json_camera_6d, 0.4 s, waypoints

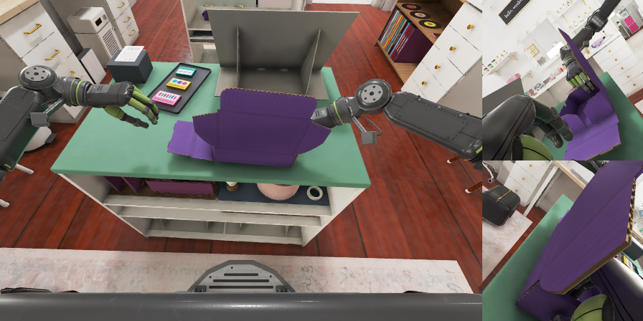R 144 -39 589, -22 54 81, -97 -19 -13, 4, tips 15 37 123, 24 56 125, 6 56 125, -10 43 56, -22 42 51. L -245 -104 549, 54 46 71, -84 36 41, 21, tips 15 -29 125, 24 -65 125, 6 -65 125, -10 -40 66, -22 -39 59. Base. Head 0 55. Camera 1227, 0 -57 -82
{"right": {"position": [0.144, -0.039, 0.589], "rotation": [-0.086, 0.816, -0.571, -0.972, -0.193, -0.130], "gripper": 0.004, "thumb": [0.015, 0.037, 0.123], "index": [0.024, 0.056, 0.125], "middle": [0.006, 0.056, 0.125], "ring": [-0.010, 0.043, 0.056], "little": [-0.022, 0.042, 0.051]}, "left": {"position": [-0.245, -0.104, 0.549], "rotation": [0.067, 0.813, -0.579, -0.838, 0.360, 0.409], "gripper": 0.021, "thumb": [0.015, -0.029, 0.125], "index": [0.024, -0.065, 0.125], "middle": [0.006, -0.065, 0.125], "ring": [-0.010, -0.040, 0.066], "little": [-0.022, -0.039, 0.059]}, "base": [0.000, 0.000, 0.000], "head": [0.000, 0.959]}

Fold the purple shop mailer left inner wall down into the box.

{"right": {"position": [0.150, -0.038, 0.591], "rotation": [-0.084, 0.813, -0.576, -0.922, -0.283, -0.264], "gripper": 0.000, "thumb": [0.017, 0.061, 0.113], "index": [0.021, 0.043, 0.120], "middle": [0.005, 0.045, 0.119], "ring": [-0.010, 0.043, 0.056], "little": [-0.022, 0.041, 0.052]}, "left": {"position": [-0.235, -0.090, 0.569], "rotation": [0.064, 0.812, -0.580, -0.777, 0.405, 0.481], "gripper": 0.021, "thumb": [0.015, -0.029, 0.125], "index": [0.024, -0.065, 0.125], "middle": [0.006, -0.065, 0.126], "ring": [-0.010, -0.040, 0.066], "little": [-0.021, -0.039, 0.059]}, "base": [-0.001, -0.001, 0.000], "head": [0.008, 0.958]}
